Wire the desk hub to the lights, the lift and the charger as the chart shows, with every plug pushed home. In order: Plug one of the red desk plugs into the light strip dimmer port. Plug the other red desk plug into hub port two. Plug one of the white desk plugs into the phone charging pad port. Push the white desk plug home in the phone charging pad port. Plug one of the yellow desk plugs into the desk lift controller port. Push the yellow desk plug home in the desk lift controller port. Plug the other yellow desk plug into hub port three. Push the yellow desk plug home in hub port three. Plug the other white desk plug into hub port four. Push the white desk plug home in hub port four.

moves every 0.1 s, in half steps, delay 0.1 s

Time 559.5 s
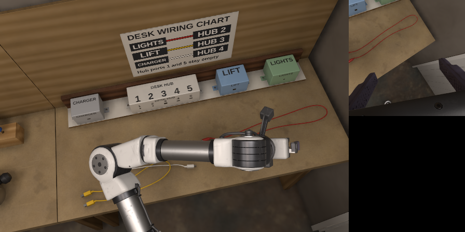C563 R553696330545581537589459483110e444685317

hold
B500498500
B499493500
B498486500
B496479500
B495473500
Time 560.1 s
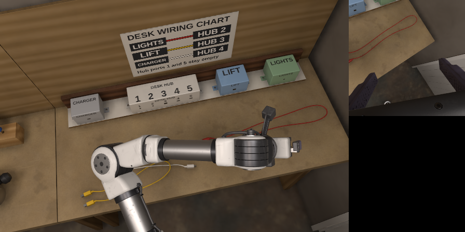C563 R555695331545581537589459483110e446685318

B494467500
B494462500
B493459500
B493457500
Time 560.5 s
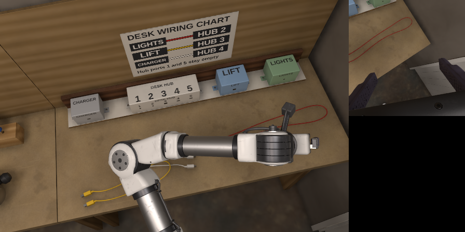C563 R567695333545581537589459483110e459685320

B492456500
B492456500
B493458500
B494461500
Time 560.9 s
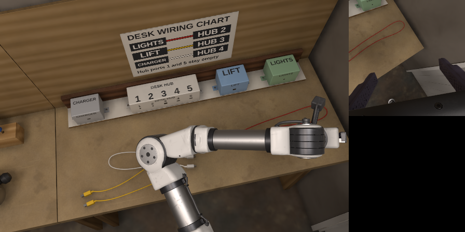C563 R585696337545581537590459483110e476685324

B494464500
B494469500
B495475500
B497482500
